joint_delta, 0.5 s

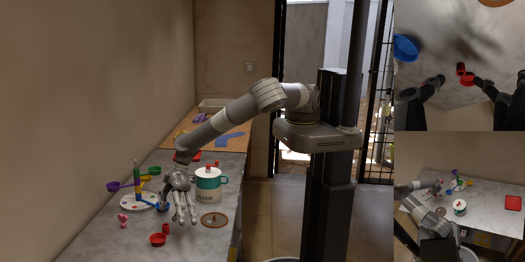R joints -52 75 -56 105 -56 -60 15, 659 125 90, 31 17 -93, -49 87 0, 63, tips 0 -44 175, 30 124 157, 0 42 178, -30 125 157. Torso joints 913. Base. Camera 708 1321 802, -13 -94 -30, -99 15 -2

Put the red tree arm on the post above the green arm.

R505510510488508506495501t500500500i500500501m500500500r500500500 B500500500
